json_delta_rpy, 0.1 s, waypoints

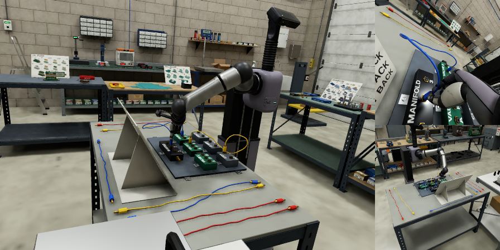R 122 -554 92, -8 -14 -99, -87 50 0, 1, tips 13 29 104, 13 50 105, 5 36 62, -8 34 55. Base. Camera 1202 -959 503, -87 39 -29, 38 92 8

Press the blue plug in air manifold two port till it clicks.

{"arm": {"position": {"x": 0.1, "y": 0.3, "z": -3.8}, "rotation": {"roll": 0.1, "pitch": -0.1, "yaw": 0.0}, "grip": 0.00, "thumb": {"thumb_x": 1.9, "thumb_y": 15.7, "thumb_z": -6.2}, "index": {"index_x": 3.3, "index_y": -15.8, "index_z": -6.3}, "middle": {"middle_x": 0.0, "middle_y": 0.0, "middle_z": -3.0}, "ring": {"ring_x": 0.0, "ring_y": 0.0, "ring_z": -3.0}}, "base": {"forward": 0.9, "left": 0.2, "turn_left": 0.0}}
